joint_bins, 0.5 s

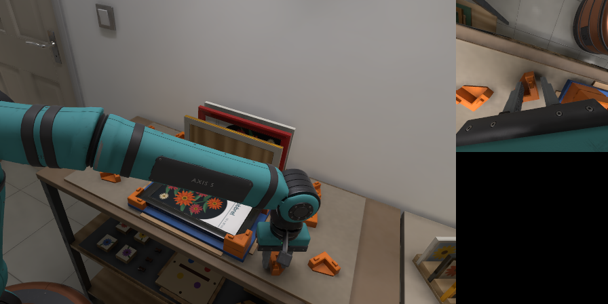R joints 59 14 96 0 70 -86, 437 -617 34, 0 0 -100, -46 89 0, 35. Camera -10 -648 645, 76 31 -57, 42 -90 8

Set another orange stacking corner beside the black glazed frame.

128 128 127 128 129 126 0
